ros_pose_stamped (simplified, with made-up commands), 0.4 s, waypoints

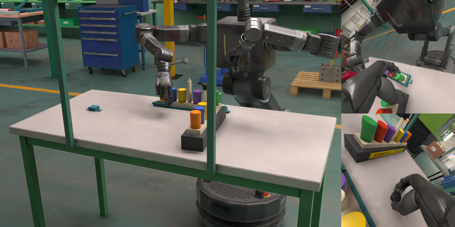R 518 -129 59, 0 -1 -100, 80 60 0, 26, tips 15 25 124, 24 65 125, 6 65 125, -9 40 58, -21 41 53. L 375 159 202, 0 0 -100, 50 87 0, 60, tips 15 -9 125, 24 -84 125, 6 -84 125, -10 -40 66, -22 -39 59. Base. Camera 1934 921 632, -76 -56 -34, -58 81 -3
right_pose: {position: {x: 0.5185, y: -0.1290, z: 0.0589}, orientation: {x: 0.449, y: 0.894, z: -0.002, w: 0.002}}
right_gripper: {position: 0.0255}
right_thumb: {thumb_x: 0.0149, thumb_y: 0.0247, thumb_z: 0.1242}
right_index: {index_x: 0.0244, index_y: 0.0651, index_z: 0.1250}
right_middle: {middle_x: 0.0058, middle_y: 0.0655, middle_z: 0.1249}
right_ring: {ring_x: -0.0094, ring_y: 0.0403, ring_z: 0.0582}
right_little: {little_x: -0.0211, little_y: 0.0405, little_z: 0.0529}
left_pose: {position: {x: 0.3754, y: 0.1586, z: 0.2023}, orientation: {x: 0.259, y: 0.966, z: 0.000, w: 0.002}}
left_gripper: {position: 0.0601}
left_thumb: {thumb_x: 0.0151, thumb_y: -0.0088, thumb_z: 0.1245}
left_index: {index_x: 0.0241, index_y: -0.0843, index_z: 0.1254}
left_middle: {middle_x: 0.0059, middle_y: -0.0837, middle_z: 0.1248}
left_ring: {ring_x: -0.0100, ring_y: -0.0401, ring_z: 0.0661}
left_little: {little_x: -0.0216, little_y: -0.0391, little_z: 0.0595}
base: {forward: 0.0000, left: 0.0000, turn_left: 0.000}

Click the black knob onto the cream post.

right_pose: {position: {x: 0.4751, y: -0.1142, z: 0.1285}, orientation: {x: 0.449, y: 0.894, z: 0.001, w: -0.001}}
right_gripper: {position: 0.0106}
right_thumb: {thumb_x: 0.0169, thumb_y: 0.0427, thumb_z: 0.1192}
right_index: {index_x: 0.0225, index_y: 0.0564, index_z: 0.1222}
right_middle: {middle_x: 0.0055, middle_y: 0.0569, middle_z: 0.1219}
right_ring: {ring_x: -0.0104, ring_y: 0.0418, ring_z: 0.0563}
right_little: {little_x: -0.0210, little_y: 0.0411, little_z: 0.0520}
left_pose: {position: {x: 0.3753, y: 0.1588, z: 0.2020}, orientation: {x: 0.259, y: 0.966, z: -0.001, w: 0.002}}
left_gripper: {position: 0.0604}
left_thumb: {thumb_x: 0.0150, thumb_y: -0.0091, thumb_z: 0.1245}
left_index: {index_x: 0.0241, index_y: -0.0845, index_z: 0.1254}
left_middle: {middle_x: 0.0059, middle_y: -0.0838, middle_z: 0.1248}
left_ring: {ring_x: -0.0100, ring_y: -0.0404, ring_z: 0.0655}
left_little: {little_x: -0.0211, little_y: -0.0391, little_z: 0.0596}
